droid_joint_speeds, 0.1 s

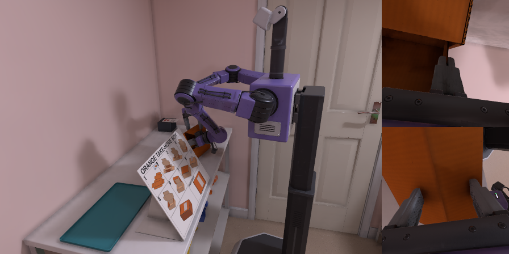R joints 101 15 72 81 -36 -99 4, 485 -15 179, -20 1 -98, -98 5 20, 79. L joints 106 14 37 126 -137 -102 174, 483 80 116, 91 -4 -41, 4 100 -2, 2. Torso joints 838. Base. Camera -133 1180 671, 45 -83 -34, -89 -46 -4

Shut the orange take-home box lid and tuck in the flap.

[0.00, 0.01, 0.00, 0.02, -0.01, 0.01, 0.01, 0.16, -0.02, 0.01, 0.04, -0.01, 0.00, 0.01, -0.07, 0.82, 0.001, 0.000, 0.000, 0.00]
